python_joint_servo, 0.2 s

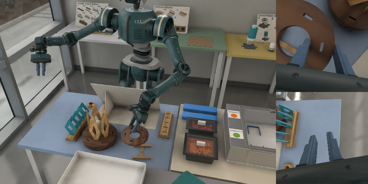R joints 46 50 -25 81 -109 73 -20, 611 -362 313, 55 32 -77, 50 -87 -1, 21. L joints 44 40 -48 69 -111 62 -30, 590 276 121, 33 -31 -89, -70 -72 0, 46. Torso joints 493. Base. Camera 1473 817 1055, -72 -41 -56, -48 88 -2
right.servo_j([0.811, 0.867, -0.445, 1.411, -1.904, 1.281, -0.347])
right.gripper.move(0.021)
left.servo_j([0.774, 0.693, -0.834, 1.203, -1.939, 1.079, -0.530])
left.gripper.move(0.046)
torso.move(0.493)
base.move(0.000, 0.000, 0.000)

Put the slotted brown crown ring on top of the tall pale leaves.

left.servo_j([0.819, 0.705, -0.844, 1.351, -1.986, 1.155, -0.358])
left.gripper.move(0.036)
